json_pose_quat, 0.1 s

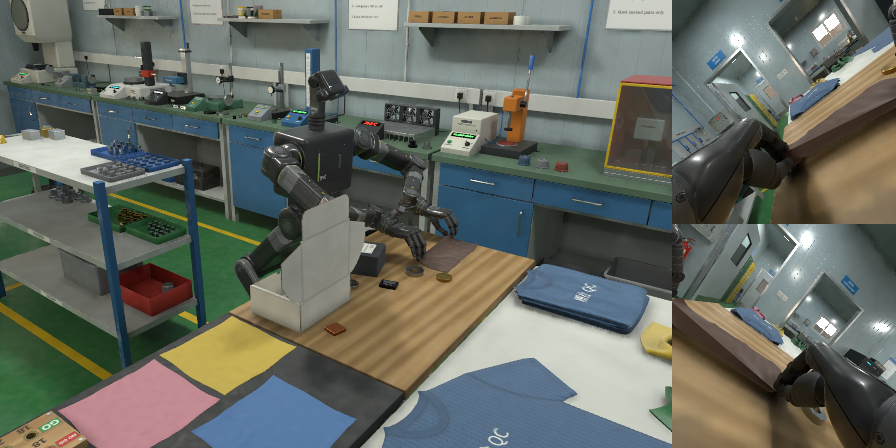R 488 28 848, 58 3 -82, 82 4 58, 0, tips 11 43 125, 21 47 124, 4 55 127, -13 48 122, -28 50 109. L 479 241 849, 57 3 -82, -82 -4 -57, 0, tips 17 -46 121, 21 -59 126, 4 -53 124, -12 -51 121, -28 -53 109. Base. Camera 1434 -1524 1659, -61 70 -36, 75 66 1
{"right": {"position": [0.488, 0.028, 0.848], "rotation": [0.208, 0.658, 0.690, 0.220], "gripper": 0.000, "thumb": [0.011, 0.043, 0.125], "index": [0.021, 0.047, 0.124], "middle": [0.004, 0.055, 0.127], "ring": [-0.013, 0.048, 0.122], "little": [-0.028, 0.050, 0.109]}, "left": {"position": [0.479, 0.241, 0.849], "rotation": [0.217, -0.690, 0.659, -0.207], "gripper": 0.000, "thumb": [0.017, -0.046, 0.121], "index": [0.021, -0.059, 0.126], "middle": [0.004, -0.053, 0.124], "ring": [-0.012, -0.051, 0.121], "little": [-0.028, -0.053, 0.109]}, "base": [0.000, 0.000, 0.000]}

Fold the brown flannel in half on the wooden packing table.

{"right": {"position": [0.489, 0.027, 0.848], "gripper": 0.006, "thumb": [0.015, 0.034, 0.124], "index": [0.021, 0.060, 0.125], "middle": [0.004, 0.061, 0.125], "ring": [-0.013, 0.060, 0.122], "little": [-0.028, 0.062, 0.110]}, "left": {"gripper": 0.013, "thumb": [0.015, -0.031, 0.124], "index": [0.021, -0.064, 0.125], "middle": [0.004, -0.064, 0.125], "ring": [-0.012, -0.061, 0.122], "little": [-0.028, -0.065, 0.110]}}
